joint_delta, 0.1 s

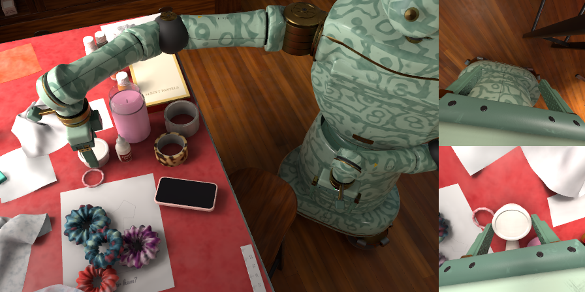R joints 116 63 -83 54 130 -123 83, 602 -578 800, -2 3 -100, -76 -65 0, 73. L joints 11 -1 -55 110 36 -130 98, 284 -15 483, 0 0 -100, 0 -100 0, 110. Torso joints 88. Camera 970 -63 1578, -53 -26 -81, -45 90 1

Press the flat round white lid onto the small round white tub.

R500501500502498501501486
